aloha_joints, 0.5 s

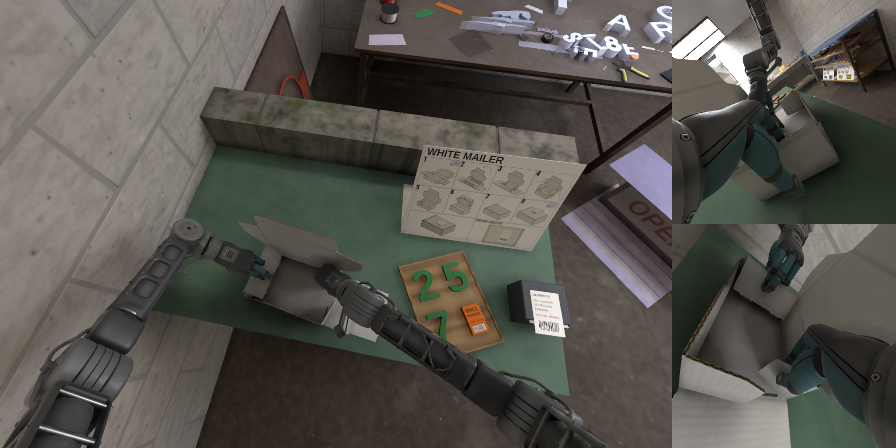R joints 4 20 -51 96 -2 -42 13, 407 -1 902, 18 -4 -98, 72 69 11, 0, tips 15 41 123, 16 52 126, 7 45 63, -10 43 55. L joints 32 30 -48 50 107 -86 -119, 441 203 920, -14 -35 -93, 36 85 -38, 56, tips 14 4 125, 18 -60 126, 11 -74 123, -10 -40 66. Torso joints 597. Base. Head -5 66. Camera 220 -6 1738, 41 -4 -91, -9 -100 0
[0.560, 0.523, -0.833, 0.871, 1.859, -1.502, -2.069, 0.59, 0.014, 0.004, 0.125, 0.018, -0.060, 0.126, 0.011, -0.074, 0.123, -0.010, -0.040, 0.066, 0.063, 0.347, -0.893, 1.675, -0.040, -0.725, 0.227, 0.00, 0.015, 0.041, 0.123, 0.016, 0.052, 0.126, 0.007, 0.045, 0.063, -0.010, 0.043, 0.055, 0.597, 0.000, 0.000, 0.000, -0.088, 1.151]

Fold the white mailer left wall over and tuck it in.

[0.556, 0.529, -0.833, 0.881, 1.857, -1.499, -2.061, 0.11, 0.020, -0.050, 0.121, 0.018, -0.055, 0.125, 0.011, -0.074, 0.123, -0.010, -0.040, 0.065, 0.060, 0.343, -0.900, 1.637, -0.040, -0.708, 0.226, 0.00, 0.021, 0.074, 0.104, 0.025, 0.016, 0.103, 0.007, 0.045, 0.063, -0.010, 0.043, 0.055, 0.596, 0.000, 0.000, 0.000, -0.089, 1.151]
